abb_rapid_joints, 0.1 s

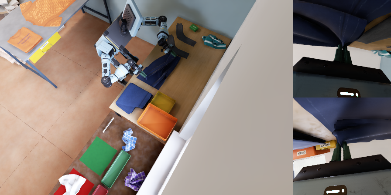R joints 118 59 -81 138 33 -84 81, 548 -229 74, 84 -1 -55, 1 100 0, 8. L joints 122 39 -85 106 33 -72 74, 692 167 70, 84 0 -54, 0 100 1, 4. Torso joints 250. Base. Camera 1104 -1000 1725, -23 32 -92, 85 53 -3
T_ROB_R: MoveAbsJ [118.4,59.0,-80.7,138.5,33.0,-84.1,80.6], vmax, fine, tool0;
T_ROB_R: g_MoveTo 7.8;
T_ROB_L: MoveAbsJ [122.5,38.6,-85.4,105.6,33.5,-72.5,74.1], vmax, fine, tool0;
T_ROB_L: g_MoveTo 3.7;
Set_torso [249.5];
Set_base [0.0,0.0,0.0];

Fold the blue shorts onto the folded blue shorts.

T_ROB_R: MoveAbsJ [124.2,57.7,-78.6,134.6,40.2,-84.2,77.1], vmax, fine, tool0;
T_ROB_R: g_MoveTo 4.0;
T_ROB_L: MoveAbsJ [125.6,37.7,-85.6,103.4,36.3,-72.2,72.6], vmax, fine, tool0;
T_ROB_L: g_MoveTo 5.8;
Set_torso [246.9];
